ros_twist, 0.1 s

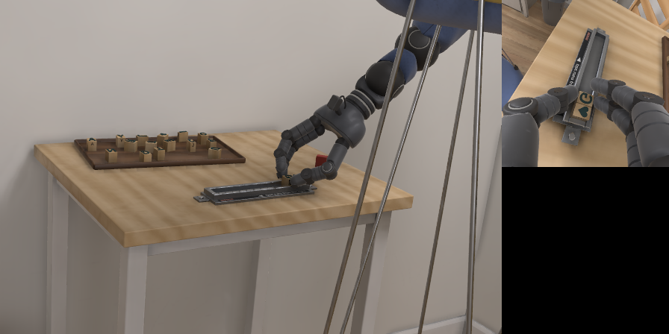R 459 -314 839, 37 63 -68, 93 -25 28, 19, tips 0 -22 176, 15 16 176, -15 23 179. Base. Camera -189 944 1273, 49 -82 -29, -84 -53 9

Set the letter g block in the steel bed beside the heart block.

twist: {linear: {x: 0.000, y: 0.000, z: 0.000}, angular: {x: 0.00, y: 0.00, z: 0.00}}
gripper: {position: 0.025}
thumb: {thumb_x: 0.000, thumb_y: -0.013, thumb_z: 0.000}
index: {index_x: 0.000, index_y: 0.013, index_z: 0.005}
middle: {middle_x: 0.000, middle_y: 0.000, middle_z: 0.000}
cmd_vel: {linear: {x: 0.000, y: 0.000}, angular: {z: 0.00}}
